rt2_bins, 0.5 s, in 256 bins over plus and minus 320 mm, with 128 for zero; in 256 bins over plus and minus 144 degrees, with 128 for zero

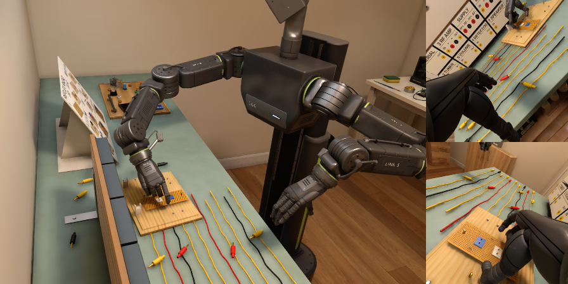R 557 41 39, -28 7 -96, 18 98 2, 40, tips 14 4 96, 13 77 99, 5 38 53, -9 36 47, -19 35 42. L 379 362 115, 0 0 -100, -91 42 0, 81, tips 13 10 103, 18 -89 104, 3 -90 105, -11 -90 102, -24 -88 86. Base. Camera 989 747 679, -57 -67 -48, -78 62 8

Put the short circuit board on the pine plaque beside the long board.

0 128 128 137 128 128 128 133 128 128 128 128 127 127 128 128 131 128 127 130 128 127 130 128 128 128 128 128 128 0 128 128 128 128 128 128 128 128 128 128 128 128 128 128 128 128 128 128
